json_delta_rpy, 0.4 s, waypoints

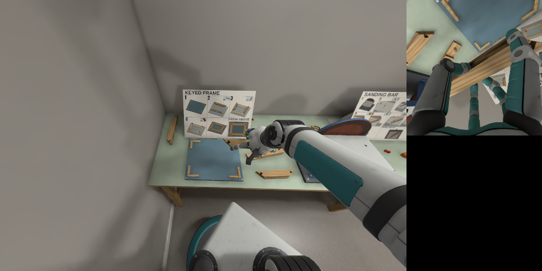R 402 273 229, 37 29 -88, 71 52 47, 33, tips 0 -25 146, 89 -29 145, 14 20 146, -15 20 146, -95 -31 143. Base. Camera -1 234 735, 47 37 -80, 62 -78 0

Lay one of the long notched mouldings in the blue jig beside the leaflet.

{"arm": {"position": {"x": -0.4, "y": -0.4, "z": 0.5}, "grip": 0.12, "thumb": {"thumb_x": 0.0, "thumb_y": 13.3, "thumb_z": -6.6}, "index": {"index_x": 0.1, "index_y": 0.0, "index_z": -0.1}, "middle": {"middle_x": 1.0, "middle_y": -11.0, "middle_z": -4.0}, "ring": {"ring_x": -1.6, "ring_y": -9.0, "ring_z": -2.6}, "little": {"little_x": -4.6, "little_y": -1.6, "little_z": -3.0}}, "base": {"forward": -39.3, "left": 69.5, "turn_left": 0.1}}
